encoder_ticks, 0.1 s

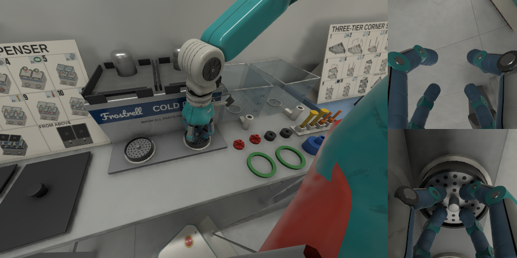R joints 62 53 -98 115 58 -62 -27, 338 -231 785, 3 -1 -100, -37 93 -2, 23, tips 0 -18 123, 18 0 123, 0 19 123, -18 0 123. L joints 93 105 -121 135 -99 57 -45, 272 428 943, 1 0 -100, 0 -100 0, 45, tips 0 30 123, 29 0 123, 0 -29 123, -29 0 123. Torso joints 500. Base. Head -40 47. Camera 137 -51 1093, 52 -44 -73, -64 -77 0
2758,2652,932,3352,2712,1347,1736,23,0,-18,123,18,0,123,0,19,123,-18,0,123,3102,3246,674,3583,923,2696,1540,45,0,30,123,29,0,123,0,-29,123,-29,0,123,500,0,0,2048,1596,2582

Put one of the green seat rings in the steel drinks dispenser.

2767,2662,935,3367,2721,1340,1737,23,0,-18,123,18,0,123,0,18,123,-17,0,123,3102,3246,674,3583,923,2696,1540,46,0,30,123,30,0,123,0,-30,123,-30,0,123,500,0,0,2048,1597,2582
